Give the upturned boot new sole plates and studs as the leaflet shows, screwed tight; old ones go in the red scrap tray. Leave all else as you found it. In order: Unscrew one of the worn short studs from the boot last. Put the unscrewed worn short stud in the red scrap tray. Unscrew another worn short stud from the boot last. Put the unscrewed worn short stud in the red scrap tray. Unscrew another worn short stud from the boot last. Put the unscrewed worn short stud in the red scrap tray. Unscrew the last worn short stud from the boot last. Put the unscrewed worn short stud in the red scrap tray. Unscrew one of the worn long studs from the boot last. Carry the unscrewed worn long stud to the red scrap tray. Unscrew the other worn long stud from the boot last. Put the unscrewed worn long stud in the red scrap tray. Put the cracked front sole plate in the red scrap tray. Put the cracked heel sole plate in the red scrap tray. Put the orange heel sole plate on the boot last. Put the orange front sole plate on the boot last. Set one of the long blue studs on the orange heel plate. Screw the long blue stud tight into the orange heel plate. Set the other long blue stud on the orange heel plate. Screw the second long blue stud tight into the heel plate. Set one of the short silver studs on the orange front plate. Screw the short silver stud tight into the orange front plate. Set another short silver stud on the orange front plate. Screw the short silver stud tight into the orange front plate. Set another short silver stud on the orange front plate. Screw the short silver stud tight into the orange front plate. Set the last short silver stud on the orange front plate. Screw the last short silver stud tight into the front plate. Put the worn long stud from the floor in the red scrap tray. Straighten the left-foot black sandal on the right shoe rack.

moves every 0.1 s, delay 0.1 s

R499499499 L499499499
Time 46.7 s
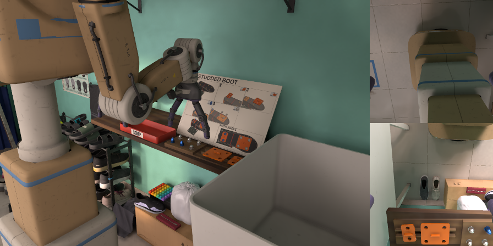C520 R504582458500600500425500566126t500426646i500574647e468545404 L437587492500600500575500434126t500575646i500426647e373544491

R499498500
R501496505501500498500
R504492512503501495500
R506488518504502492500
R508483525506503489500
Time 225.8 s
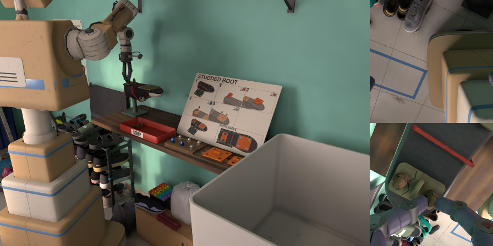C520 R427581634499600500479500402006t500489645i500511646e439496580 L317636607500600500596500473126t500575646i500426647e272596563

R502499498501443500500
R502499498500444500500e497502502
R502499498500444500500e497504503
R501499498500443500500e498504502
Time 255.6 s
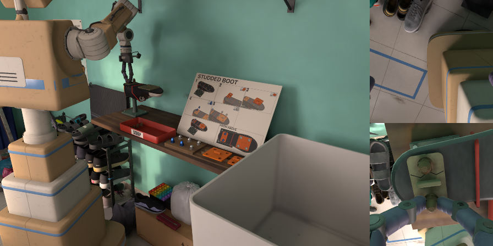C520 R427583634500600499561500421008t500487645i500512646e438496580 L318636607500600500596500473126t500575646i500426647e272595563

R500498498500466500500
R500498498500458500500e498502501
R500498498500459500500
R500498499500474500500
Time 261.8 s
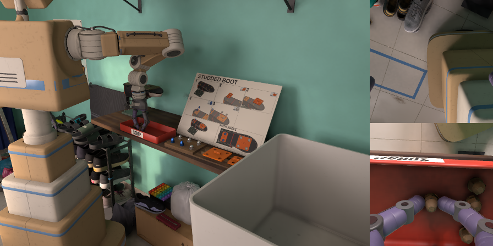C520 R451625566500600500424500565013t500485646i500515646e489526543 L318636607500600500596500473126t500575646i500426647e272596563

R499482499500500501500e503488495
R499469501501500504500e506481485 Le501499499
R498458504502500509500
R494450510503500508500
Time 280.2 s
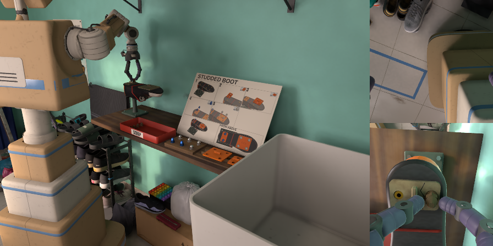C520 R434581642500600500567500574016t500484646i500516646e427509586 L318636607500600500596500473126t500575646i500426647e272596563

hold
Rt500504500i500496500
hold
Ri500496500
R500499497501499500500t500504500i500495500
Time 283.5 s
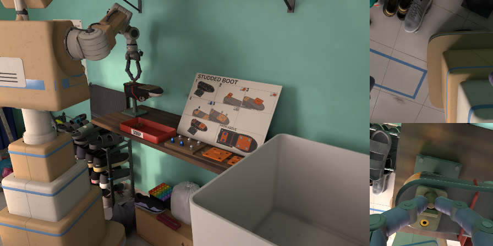C520 R434581642500600499591499458006t500488645i500511646e431502584 L318636607500600500596500473126t500575646i500426647e272596563

R500499497500466500500
R500499497500486500500
hold
hold
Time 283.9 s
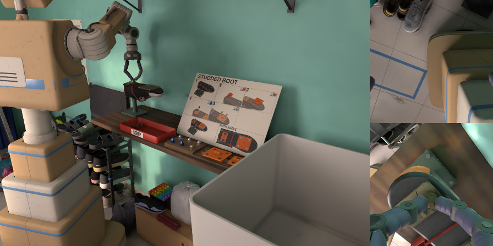C520 R434581642501600500600499509006t500489645i500511646e432500583 L318636607500600500596500473126t500575646i500426647e272595563

Rt500511495i500485493
R500499497500502500500t500504498i500495498
R500499497500505500500t500499500i500501500
R500499498500511500500t500497500i500503500
R500498498500529500500
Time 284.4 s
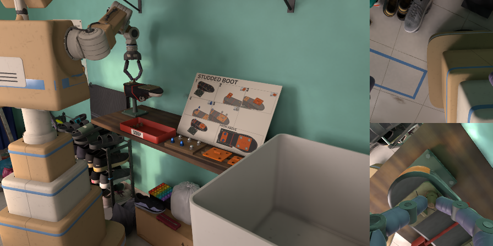C520 R434581642501600500600499508007t500488645i500512646e432500583 L318636607500600500596500473126t500575646i500426647e272595563

R500499498501547500500
R500499498501556500500t500499500e492518506
R500499498500558500500t500498500i500501500e491514505
R499499497500558500500t500498501i500502501e494508503
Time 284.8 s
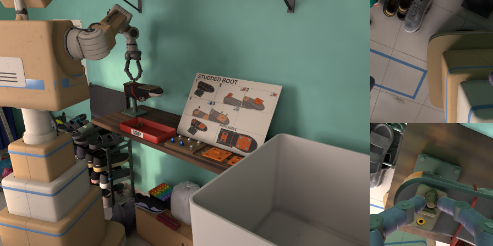C520 R434581642500600500587500451012t500485645i500514646e431504585 L318636607500600500596500473126t500575646i500426647e272596563

R500499497500557500500e497503501
R501499497500556500500e498503501
R501499497500557500500e499503501
R500499497500557500500e499503501
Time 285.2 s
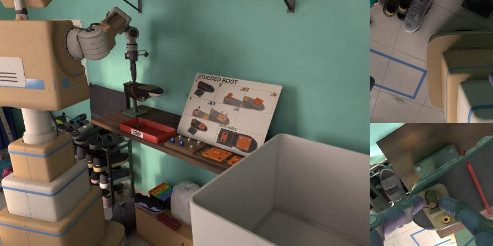C520 R434581642500600500520500402016t500483646i500516647e429506585 L318636607500600500596500473126t500575646i500426647e272595563

R500499497500557500500e499501500
R500499497500558500500e499501500
R500499497500558500500e500502501
R500499498500558500500e499502501
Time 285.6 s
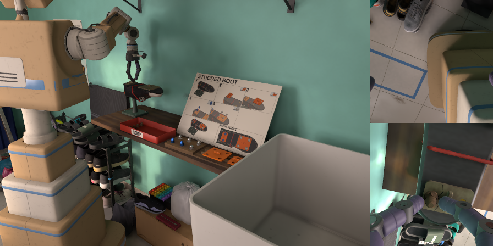C520 R434581642500600500441500419016t500483646i500516647e430506585 L318636607500600500596500473126t500575646i500426647e272596563

R500499498500557500500e499502501
R500499497500557500500e499502501
R500499497500558500500e500502501
R500499497500557500500e500502501
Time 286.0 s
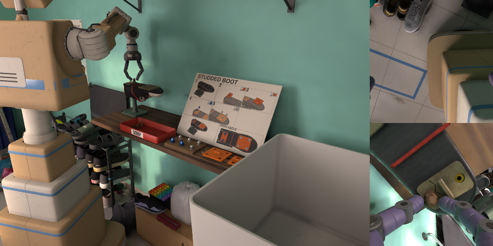C520 R434581642500600500400500492016t500483646i500516647e430506585 L318636607500600500596500473126t500575646i500426647e272595563

R500499498500558500500e500502501
R500499498501557500500e498502500
R500499497500558500500e498503501
R501499497500558500500e499502501
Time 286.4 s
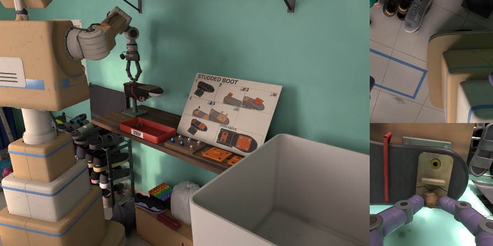C520 R434581642500600500427500568016t500483646i500516647e430506585 L318636607500600500596500473126t500575646i500426647e272596563

R500499498500556500500e499502501
R500499498501556500500e500503501
R500499498501557500500e497502500
R500499497500558500500e495505502
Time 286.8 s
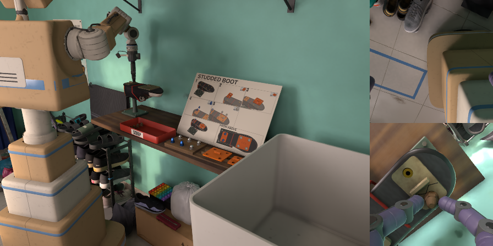C520 R434581642500600500492500600016t500483646i500516647e430506585 L318636607500600500596500473126t500575646i500426647e272596563

R499499497500554500500t500499500e494507503
R499500497500533500500
R500500497500512500500t500498500
hold
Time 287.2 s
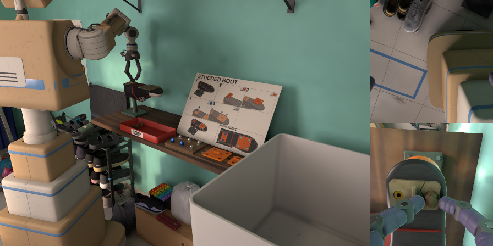C520 R434581642500600500567500574015t500484646i500516647e428508586 L318636607500600500596500473126t500575646i500426647e272595563

hold
R500499497500499500500t500503501i500495500
hold
R500499497500499500500t500504501i500495500
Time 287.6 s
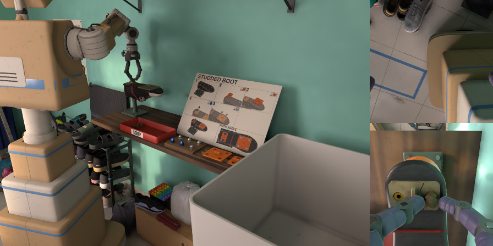C520 R434581642500600500568500573014t500484646i500515647e428508586 L318636607500600500596500473126t500575646i500426647e272595563

Rt500505500i500499500
R500499497501497500500t500504498i500494497
R500499498501491500500t500509495i500484493
R500499498500473500500t500514492i500476488
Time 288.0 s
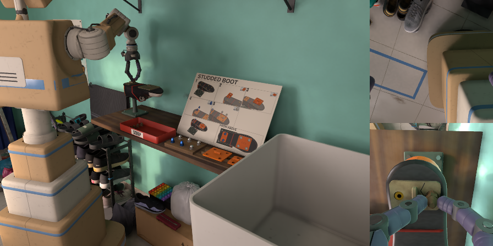C520 R434581642501600500567500575009t500488647i500514647e429507586 L317636607500600500596500473126t500575646i500426647e272595563

R500499498500455500500t500516492i500476488
R500499497500445500500
R500498497500443500500
R500498497500442500500e501498499
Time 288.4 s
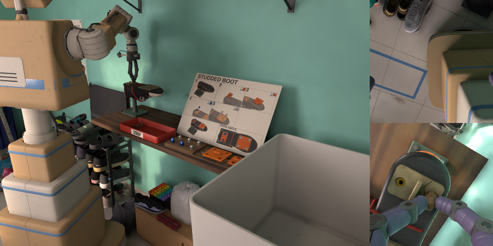C520 R434581642501600500526500596006t500488645i500511646e431504584 L318636607500600500596500473126t500575646i500426647e272595563

R500499497500442501500e499503501
R500499497500443501500e499503501
R500499497500442500500e498502501
R500498497500442500500e497505502
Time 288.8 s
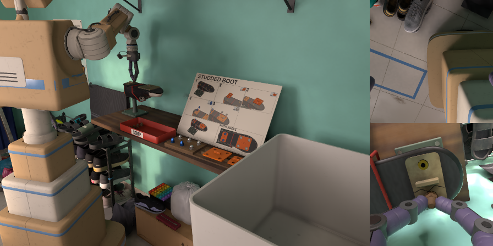C520 R434581642500600500437499577006t500489645i500511646e432502584 L318636607500600500596500473126t500575646i500426647e272595563

R500498497500442500500
R500499497500442500500e497502501
R500499497500443500500e496504502
R500499498500443500500e496504502
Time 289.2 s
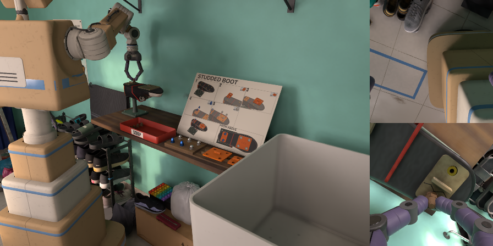C520 R434581642499600500400499503006t500489645i500511646e432502584 L318636607500600500596500473126t500575646i500426647e272596563

R499499497500443500500e497502501
R499499497501443500500e497503501
R500499497501442500500e497503501
R500499497500442500500e498502501
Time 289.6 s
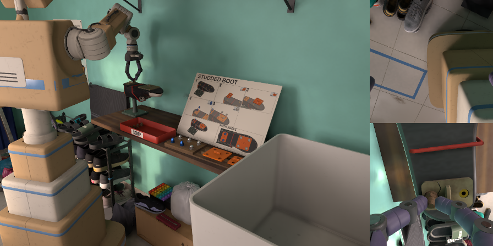C520 R434581642499600500431499428006t500488645i500511646e432502584 L318636607500600500596500473126t500575646i500426647e272596563

R500499497500443500500e496502501
R500499497500442500500e496504502
R500499498501443500500e497502501
R500499498501443500500e497499500
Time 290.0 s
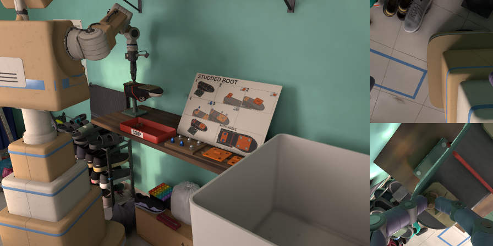C520 R434581642500600499509499400006t500488645i500511646e432502584 L318636607500600500596500473126t500575646i500426647e272596563

R500499497500443500500e497502501
R500499497500442500500e498505502
R500499497500443500500e498505502
R499499498500442500500
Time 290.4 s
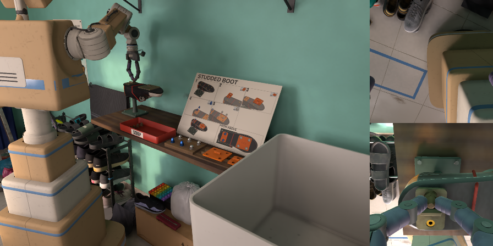C520 R434581642500600499573499432006t500488645i500511646e431502584 L318636607500600500596500473126t500575646i500426647e272595563

R499499498500446500500
R500499497500467500500
hold
R500499497501498501500
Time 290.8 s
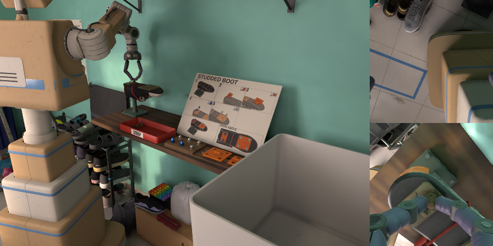C520 R434581642501600499600499504006t500488645i500511646e431500583 L318636607500600500596500473126t500575646i500426647e272595563

hold
R500499497500501500500
hold
hold
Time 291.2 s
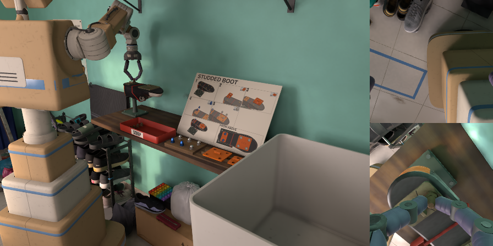C520 R434581642500600500600500509006t500488645i500511646e432499583 L318636607500600500596500473126t500575646i500426647e272595563

Rt500512495i500483492
R500499498500502500500t500504499i500494498
R500499498500505500500t500499500i500501500
R500498497500511500500t500497500i500503500
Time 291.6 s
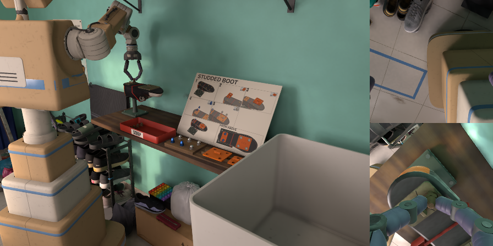C520 R434581642501600500600499508007t500488646i500512646e432499583 L318636607500600500596500473126t500575646i500426647e272595563

R500499498500529500500t500497500i500503500
R500499498500547500500
R500499498500555500500t500499500e492519507
R500499498500558500500t500499500i500501500
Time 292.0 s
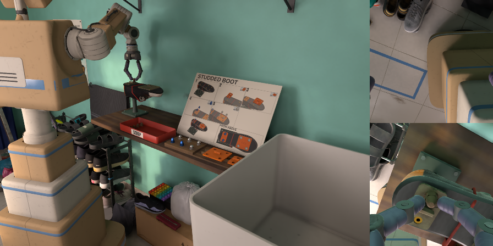C520 R434581641500600499591499459014t500485646i500515647e431502584 L318636607500600500596500473126t500575646i500426647e272595563

R499499497500557500500i500501500e494511504
R499499497500557500500t500499500i500501500e498503501
R501499497500556500500i500501500e499501500
R501499497500557500500e499503501
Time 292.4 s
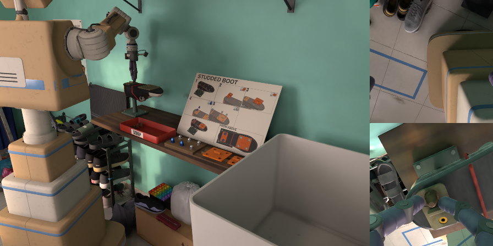C520 R434581642500600499530500405016t500484646i500516647e429506585 L318636607500600500596500473126t500575646i500426647e272596563

R500499497500557500500e499503501
R500499498500557500500e499501500
R500499497500557500500e499501500
R500499497500558500500e499501500
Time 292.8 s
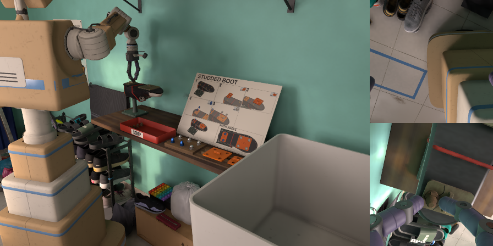C520 R434581642499600500450500414016t500483646i500516647e430506585 L318636607500600500596500473126t500575646i500426647e272596563

R500499497500558500500e500500500
R501499497500557500500e500501500
R500499498500558500500e499500500
R500499497500558500500e500500500
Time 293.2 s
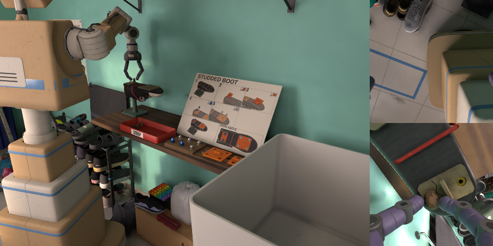C520 R434581642500600500405500470016t500483646i500516647e430506585 L318636607500600500596500473126t500575646i500426647e272595563

R500499497500556500500e499502501
R500499497500558500500e498503501
R499499498500557500500e498502501
R500499498500558500500e499502501
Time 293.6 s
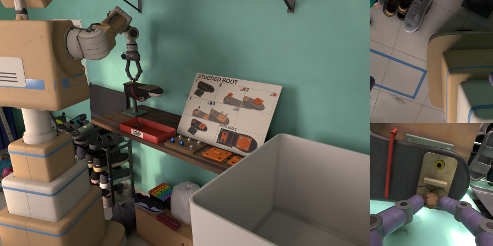C520 R434581641500600500420500560016t500483646i500516647e430505585 L318636607500600500596500473126t500575646i500426647e272595563

R500499498500557500500e500501501
R500499497500557500500e499502501
R500499497501557500500e498504501
R500499498501557500500e497506502
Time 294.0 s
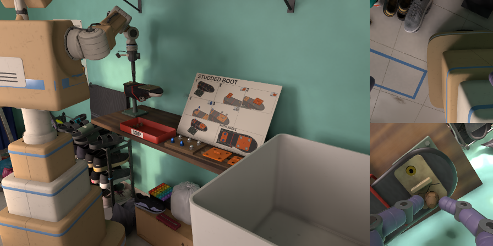C520 R434581641500600500492500600016t500483646i500516647e430505585 L318636607500600500596500473126t500575646i500426647e272595563

R500499498500557500500e495505502
R500500497500553500500
R500500497500534500500t500499500
R500500498500512500500
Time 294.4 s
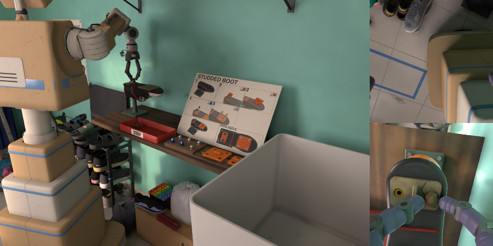C520 R434581641501600500565500576016t500484646i500516647e429507585 L318636607500600500596500473126t500575646i500426647e272596563

hold
Rt500499501
R500499497t500503501i500495500
Rt500504501
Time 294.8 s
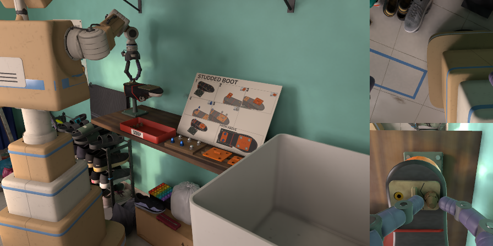C520 R434581642500600500568500573016t500483646i500516647e427508586 L318636607500600500596500473126t500575646i500426647e272596563

Rt500505500i500495500
Rt500506500i500500499
R500499497500499500500t500504498i500495498
R500500497500497500500t500506497i500490496
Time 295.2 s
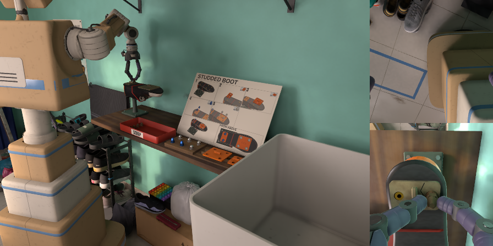C520 R434581642501600500568500573010t500487647i500514647e427508586 L318636607500600500596500473126t500575646i500426647e272596563

R501500498501491500500i500489496
R501499498501473500500i500490497
R500499497500454500500
R500499497500445500500t500507497
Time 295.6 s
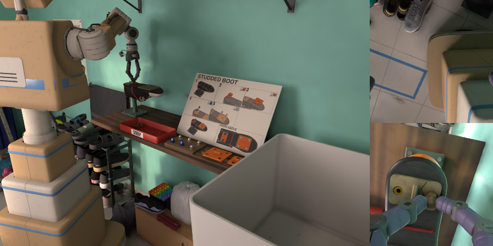C520 R434581642501600500545499589008t500487646i500512646e429507585 L318636607500600500596500473126t500575646i500426647e272596563

R500499497500443501500t500508497i500489496
R500499497500442500500e502497499
R500499498500443500500t500509497i500486495e498502501
R500499498500443500500t500509496i500485493e498505502
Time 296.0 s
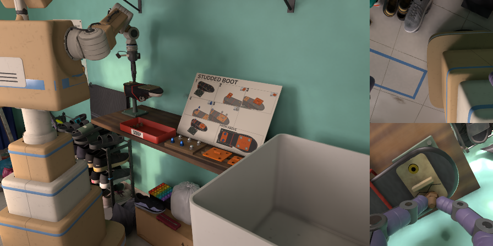C520 R434581641500600500464500593007t500488646i500512647e432502584 L318636607500600500596500473126t500575646i500426647e272596563

R500499497500443500500
R500500497500443500500t500511495i500483492e498503501
R500499497500442500500
R500499498500442500500t500513494i500481491e498502501
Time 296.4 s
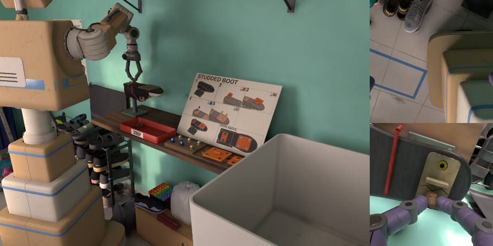C520 R434581642500600501406500535007t500488646i500511646e432502584 L318636607500600500596500473126t500575646i500426647e272596563

R500499498500442500500e496504502
R499499498500443500500t500514493i500479490e496504502
R500499497500443500500t500515493i500478489e496504502
R500499497500442500500e497505502
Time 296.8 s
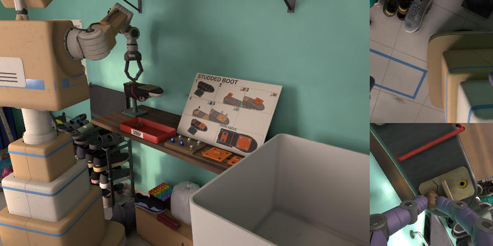C520 R434581642499600500412500453006t500488646i500511646e432502584 L318636607500600500596500473126t500575646i500426647e272595563

R499499497500442500500e497502501
R499499497500443500500e498502501
R500499497500442500500e498502501
R500499497500443500500e498502501
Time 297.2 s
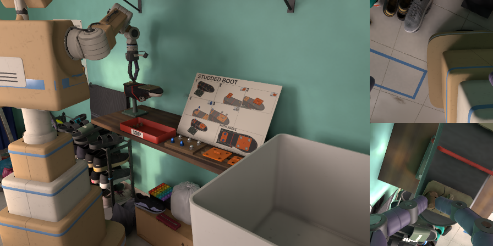C520 R434581642499600500476499403006t500488646i500511646e432502584 L318636607500600500596500473126t500575646i500426647e272595563

R500499497500442500500e498502501
R500499497500443500500e497502501
R500499497500442500500e498503501
R500499497501442500500e499503501
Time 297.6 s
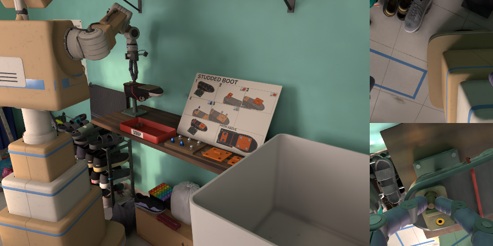C520 R434581642500600499557499418006t500488646i500511646e431502584 L318636607500600500596500473126t500575646i500426647e272595563

R500500497500443500500e499502501
R500500497500443500500e498502501
R500499497500446500500
R500499497500466500500
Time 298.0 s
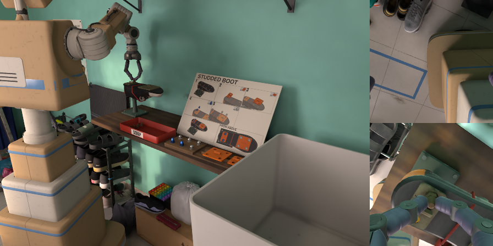C520 R434581642501600500598499479006t500488646i500511646e431502584 L318636607500600500596500473126t500575646i500426647e272595563

hold
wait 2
Rt500508496i500488495
Rt500501500i500499500
R500499497500504500500t500498500i500502500
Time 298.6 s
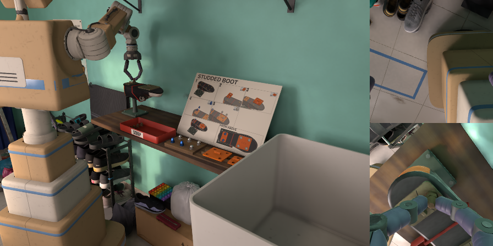C520 R434581642501600500600499509007t500488646i500511646e432500583 L318636607500600500596500473126t500575646i500426647e272596563

R500499498500511500500t500496500i500503500
R500499498500529500500
R500499498500547500500i500502500
R500499498500556500500
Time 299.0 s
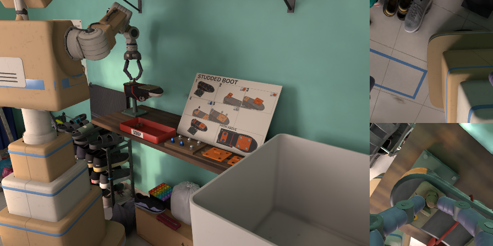C520 R434581641500600499598499479014t500484646i500514646e431501583 L318636607500600500596500473126t500575646i500426647e272596563

R500499498500557500500t500499500
R500499497500557500500i500501500e495509503
R500500497500556500500e498504501
R500499497500558500500i500501500e499503501
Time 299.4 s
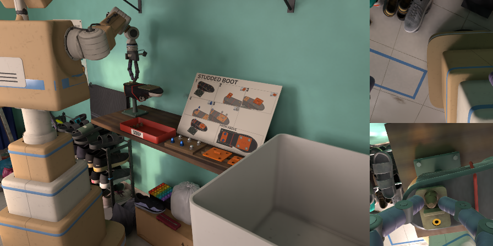C520 R434581642500600499550500413016t500483646i500516646e429506585 L318636607500600500596500473126t500575646i500426647e272596563

R500499497500557500500e499503501
R500499498500557499500e500499500
R500499497500558499500e500499500
R500499497500557500500e501500500
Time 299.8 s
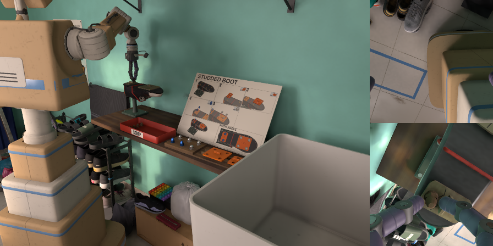C520 R434581642500600500469500405016t500483646i500516646e430506585 L318636607500600500596500473126t500575646i500426647e272596563

R501499497500558500500e500502501
R500499497500558500500e499503501
R500499498500558500500e499502501
R500499498500557500500e500502501
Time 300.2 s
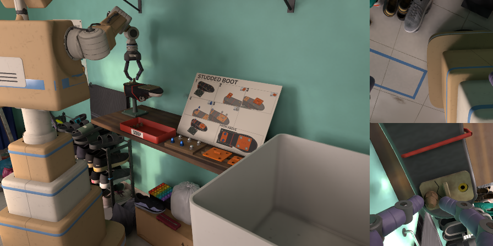C520 R434581642500600500408500461017t500483646i500516646e430505585 L318636607500600500596500473126t500575646i500426647e272595563

R500499497500557500500e500502501
R500499497500556500500e500502501
R500499497500556500500e500502501
R500499498500558500500e499502501
